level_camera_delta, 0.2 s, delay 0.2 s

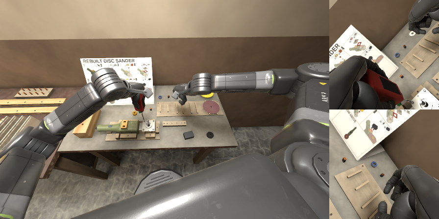R 78 489 415, 0 100 0, -46 0 89, 7, tips 17 31 106, 18 63 108, 6 43 74, -10 40 66, -22 39 59. L -111 412 340, 1 100 0, -23 1 -97, 36, tips 14 -20 124, 20 -71 126, 4 -71 125, -12 -70 121, -28 -67 109. Base. Head -17 53. Camera 641, 0 81 59, 100 0 0

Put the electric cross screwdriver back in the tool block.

R500500500500500500501i500499500m500500500r500500500l500500500 L500493500500500500485t503463487i501520494m500510497r500506498 B500500500
